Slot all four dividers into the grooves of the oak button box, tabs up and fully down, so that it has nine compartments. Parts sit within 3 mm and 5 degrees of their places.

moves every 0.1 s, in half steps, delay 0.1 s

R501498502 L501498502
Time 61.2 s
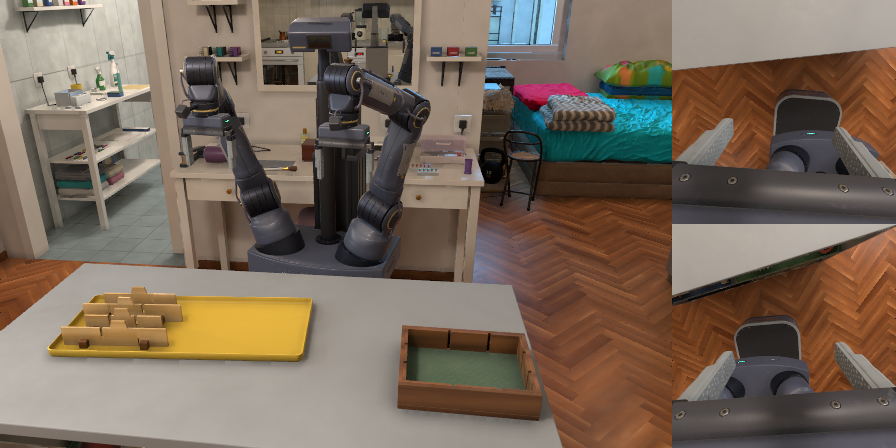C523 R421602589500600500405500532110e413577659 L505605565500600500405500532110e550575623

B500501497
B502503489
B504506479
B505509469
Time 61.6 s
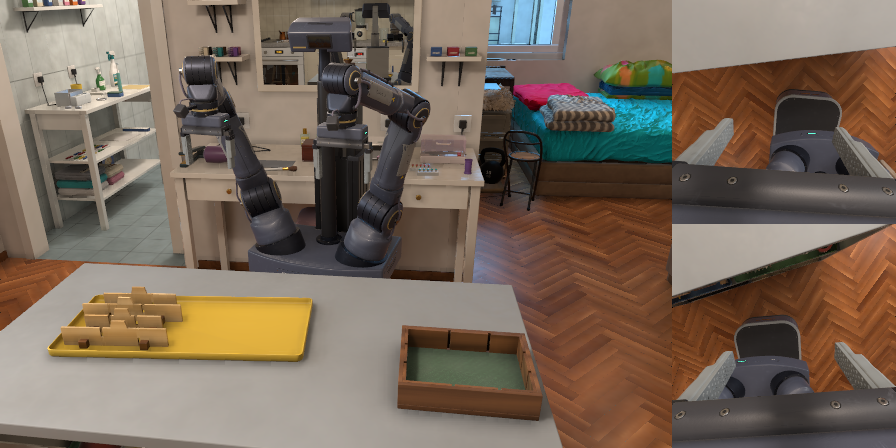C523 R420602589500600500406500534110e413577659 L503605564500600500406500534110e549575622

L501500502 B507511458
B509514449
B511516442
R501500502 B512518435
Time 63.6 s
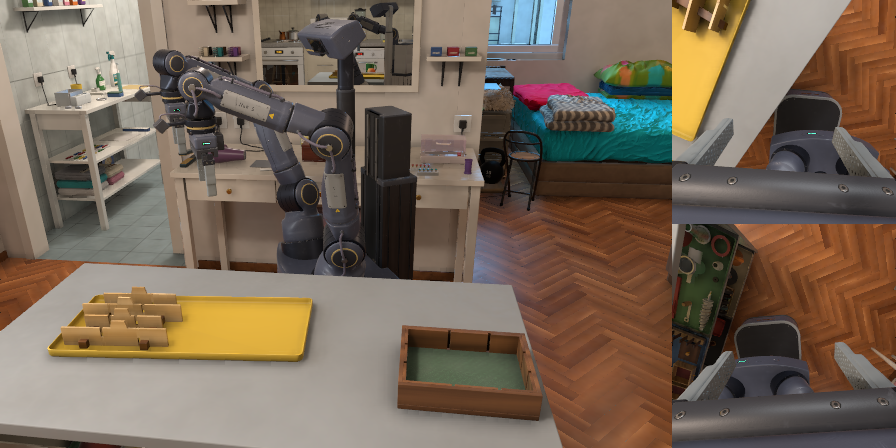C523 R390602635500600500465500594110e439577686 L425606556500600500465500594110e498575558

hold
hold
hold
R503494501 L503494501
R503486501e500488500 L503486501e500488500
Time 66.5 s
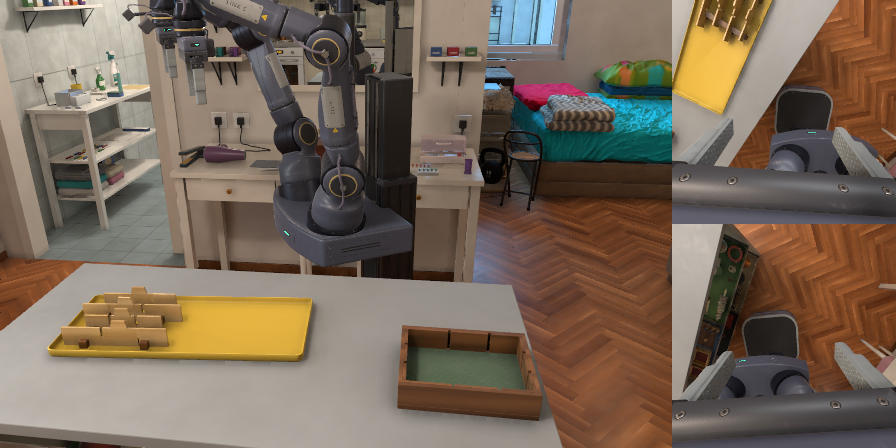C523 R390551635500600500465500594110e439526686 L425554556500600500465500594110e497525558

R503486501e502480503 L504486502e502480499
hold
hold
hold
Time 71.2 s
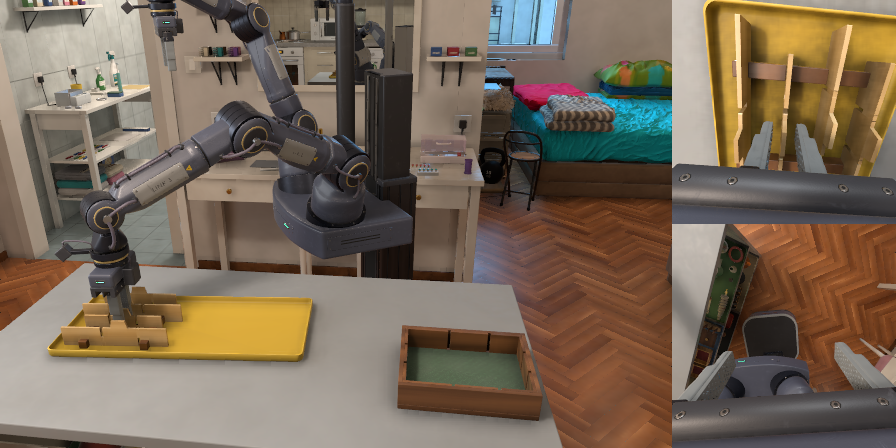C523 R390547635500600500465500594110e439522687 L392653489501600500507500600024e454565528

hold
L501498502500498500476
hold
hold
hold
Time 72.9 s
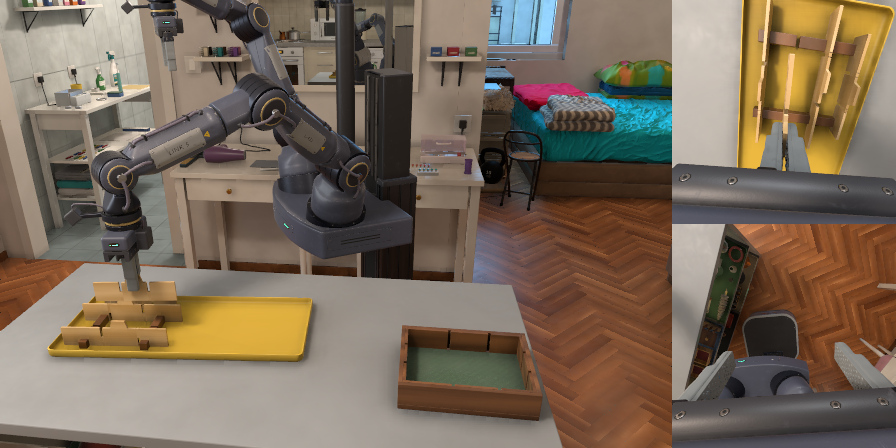C523 R390547635500600500465500594110e439522687 L402633487500600500501500600003e464552530

L610490476502474499500
L610496476502474499500
L608498477500474500500
L608496477500474500500
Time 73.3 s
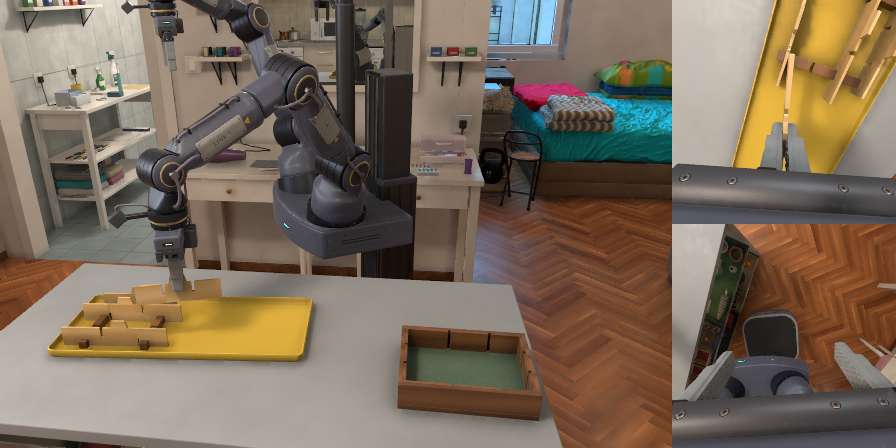C523 R390547635500600500465500594110e439522687 L428631480500600500480500598003e478542530

L608496477500474500500
L607498478500476500500
L610498476500476500500
L608498477500474500500
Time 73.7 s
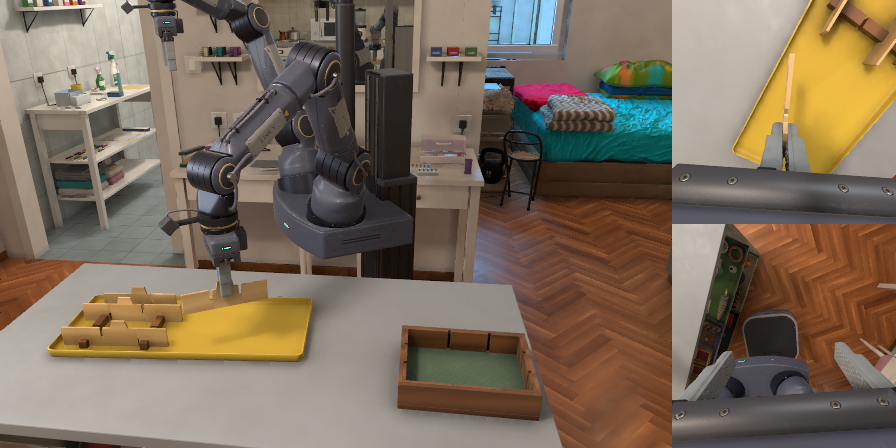C523 R390547635500600500465500594110e439522687 L451630475500600500462500592003e490536532

L607498478499474498500
L609498479499474498500
L607498478500476500500
L607498478500476500500
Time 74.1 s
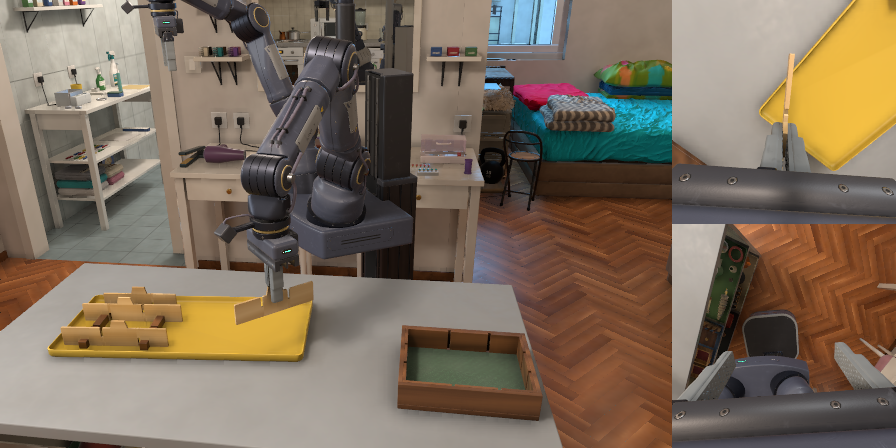C523 R390547635500600500465500594110e439522687 L474630469500600500444500583003e498534533

L608498477500474500500
L607498478500474500500
L607498478499476498500
L608498477499476498500
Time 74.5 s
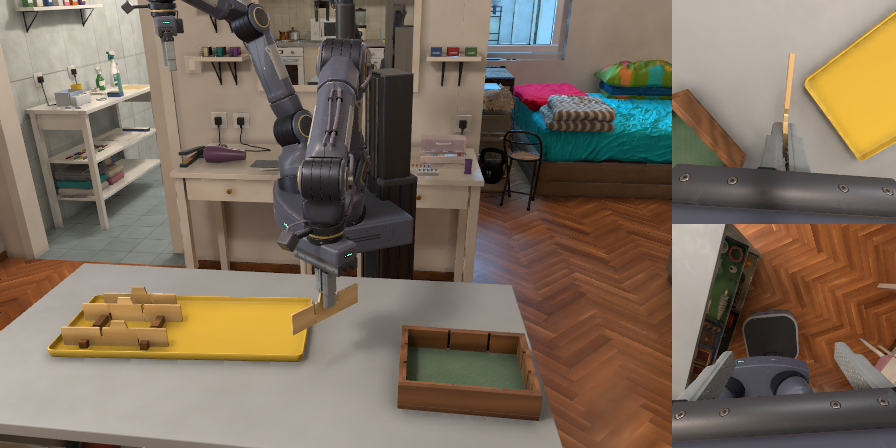C523 R390547635500600500465500594110e439522687 L498630463500600500429500571003e504534532

L608498477500474500500
L608498477500474500500
L607498478500474500500
L608496477500474500500
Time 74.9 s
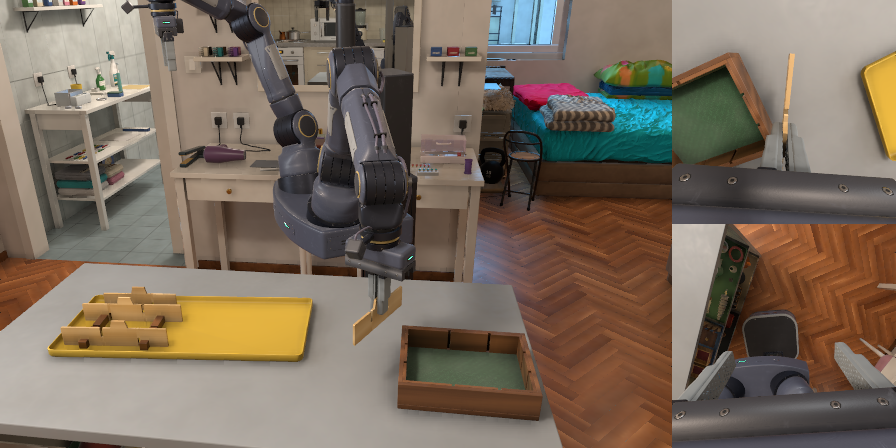C523 R390547635500600500465500594110e439522687 L521631458500600500417500556003e509538528

L607498478499476498500
L608498477499476498500
L607498478498476501500
L609500479498474501500
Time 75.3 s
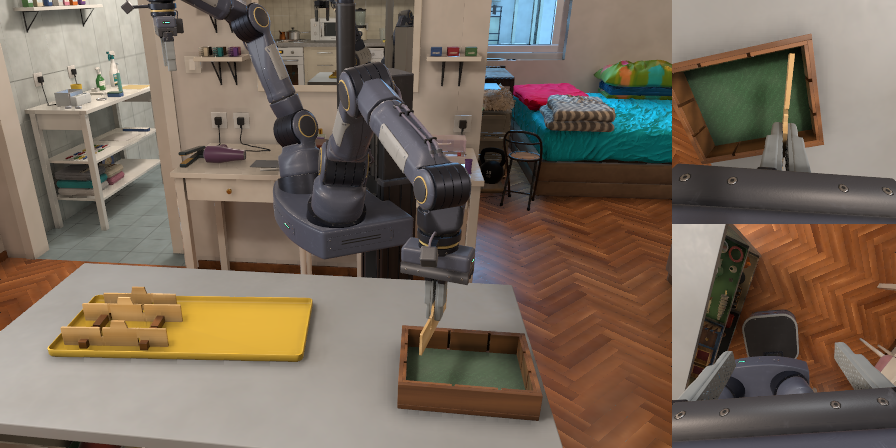C523 R390547635500600500465500594110e439522686 L541630453500600501409500542003e515545522

L600506480499474498500
L585512482499474498500
L559520489500478500500
L535524495500482500500
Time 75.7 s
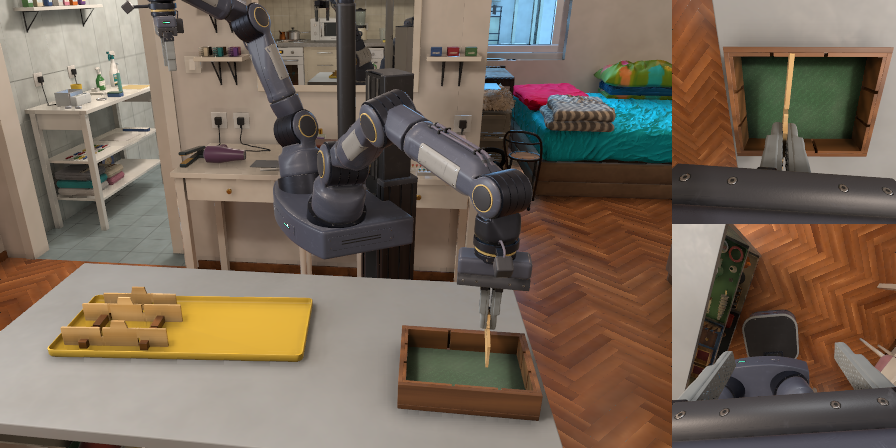C523 R390547635500600500465500594110e439522687 L564633447500600501402500521003e526558515

L513516499
L504504502
hold
L501498502
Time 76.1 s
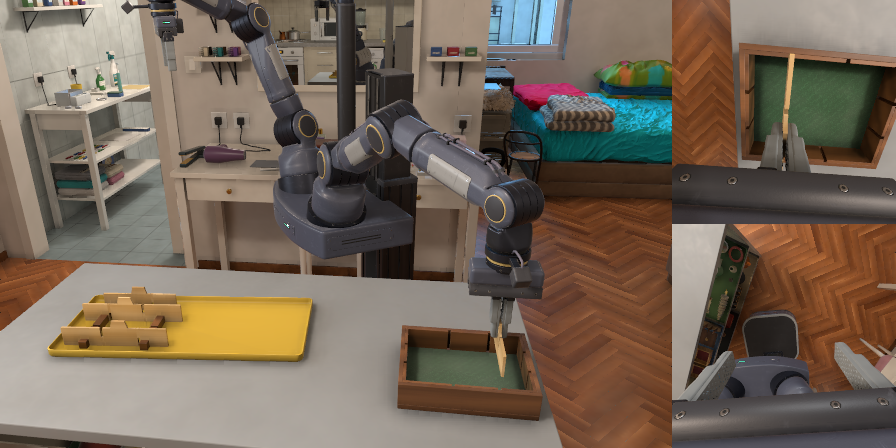C523 R390547635500600500465500594110e439522687 L567636447500600501401500516003e529563513

hold
L499502503
L497512502
L495524503498498501500
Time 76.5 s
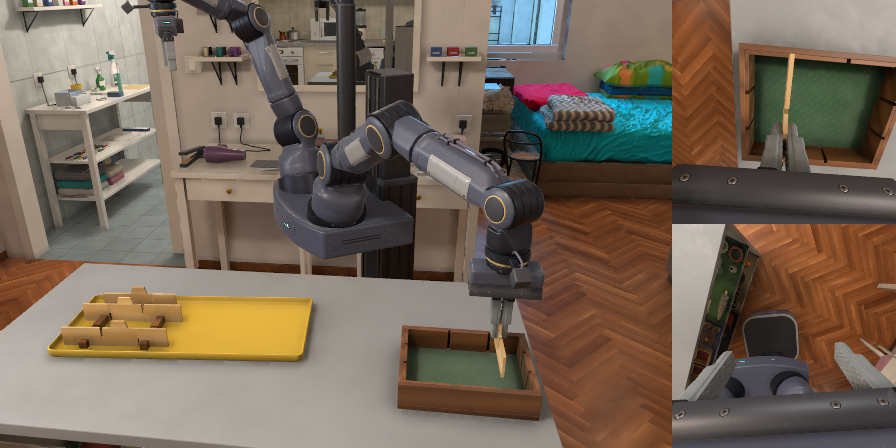C523 R390547635500600500465500594110e439522687 L567636447500600501401500516003e529563513

L497526502
L498518501
L499512503
hold
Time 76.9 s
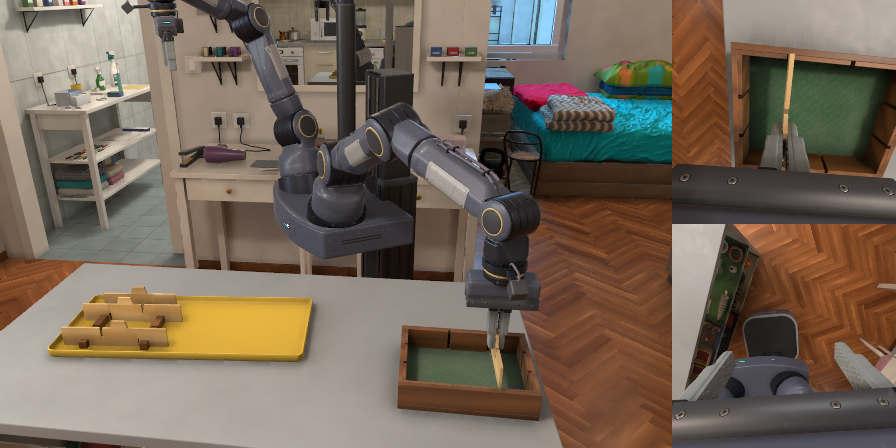C523 R390547635500600500465500594110e439522687 L566641446500600500401500515003e528564513

L504502502
hold
L506502501
L506504501
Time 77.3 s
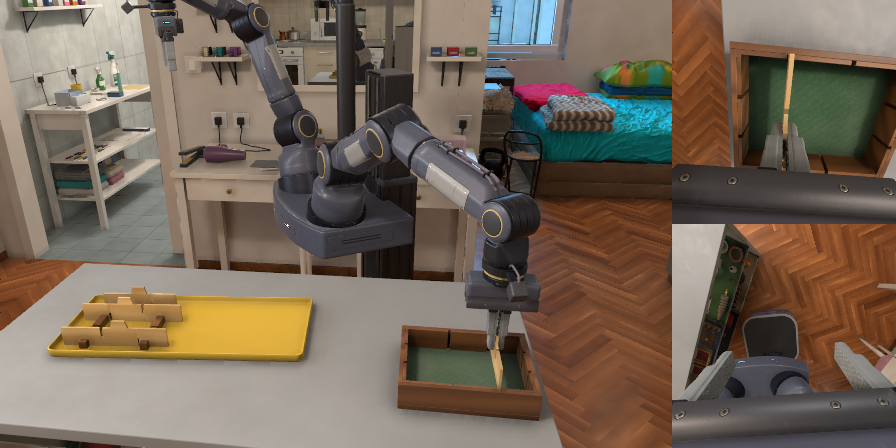C523 R390547635500600500465500594110e439522687 L566642446500600500401499515003e528565512

L504506502
L502508503
L502510503
hold
